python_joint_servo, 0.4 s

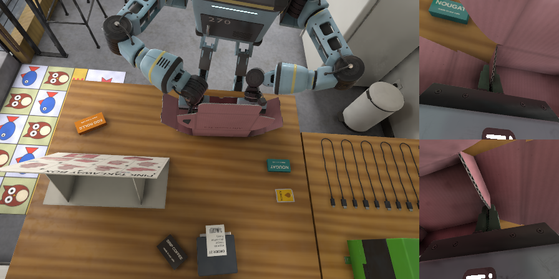R joints 117 25 -97 95 95 -87 63, 478 -93 38, -17 -3 -98, 12 -99 1, 3. L joints 114 35 -109 126 -151 86 -72, 507 140 27, 68 8 -72, 11 -99 0, 3. Torso joints 357. Base. Camera 984 -17 889, -42 1 -91, -15 99 8
right.servo_j([2.048, 0.430, -1.693, 1.655, 1.663, -1.518, 1.102])
right.gripper.move(0.003)
left.servo_j([1.997, 0.607, -1.910, 2.194, -2.629, 1.504, -1.252])
left.gripper.move(0.003)
torso.move(0.357)
base.move(0.000, 0.000, 0.000)

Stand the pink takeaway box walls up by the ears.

right.servo_j([2.045, 0.426, -1.694, 1.648, 1.657, -1.512, 1.108])
right.gripper.move(0.018)
left.servo_j([1.980, 0.603, -1.930, 2.173, -2.658, 1.477, -1.259])
left.gripper.move(0.004)
